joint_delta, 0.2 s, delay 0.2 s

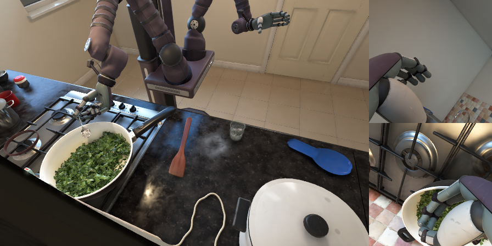R joints 40 -33 -47 123 98 -28 66, -71 -712 1117, -23 -97 -7, -5 8 -100, 0, tips 16 36 139, 24 47 140, 8 47 140, -9 36 58, -23 36 52. L joints 6 13 -9 141 135 82 -105, 508 67 1180, 46 -88 9, -79 -46 -41, 114, tips 15 24 137, 21 -109 141, 4 -109 141, -13 -110 136, -28 -111 118. Torso joints 526. Camera 508 -1010 1587, -30 60 -74, 92 38 -7

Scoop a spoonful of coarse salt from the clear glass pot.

R493584546447551349380500t502518494i498494497m498489494r500500500l500500500
